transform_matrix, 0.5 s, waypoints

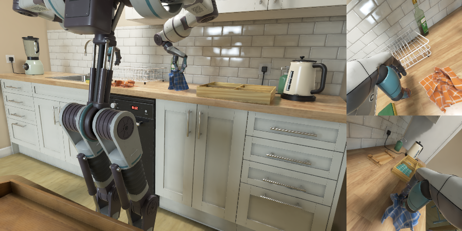R 737 74 1037, 1 -9 -100, 10 -99 9, 0, tips 22 39 153, 31 59 154, 6 59 153. L 660 593 1073, 0 1 -100, -100 0 0, 45, tips 22 -25 153, 30 -91 154, 5 -91 155. Base. Camera -654 -606 1128, 86 45 -25, 47 -88 3
right matrix: 0.995 0.098 0.009 0.737 0.098 -0.992 -0.085 0.074 0.001 0.086 -0.996 1.037; gripper: 0.000; thumb: 0.022 0.039 0.153; index: 0.031 0.059 0.154; middle: 0.006 0.059 0.153
left matrix: 0.000 -1.000 -0.001 0.660 -1.000 0.000 0.007 0.593 -0.007 0.001 -1.000 1.073; gripper: 0.045; thumb: 0.022 -0.025 0.153; index: 0.030 -0.091 0.154; middle: 0.005 -0.091 0.155
base: 0.000 0.000 0.000

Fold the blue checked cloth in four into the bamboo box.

right matrix: 0.999 0.051 0.004 0.748 0.051 -0.978 -0.202 0.026 -0.006 0.202 -0.979 1.089; thumb: 0.024 0.068 0.143; index: 0.029 0.042 0.146; middle: 0.007 0.051 0.149
left matrix: 0.000 -1.000 -0.002 0.660 -1.000 0.000 0.007 0.593 -0.007 0.002 -1.000 1.073; gripper: 0.046; middle: 0.005 -0.091 0.154
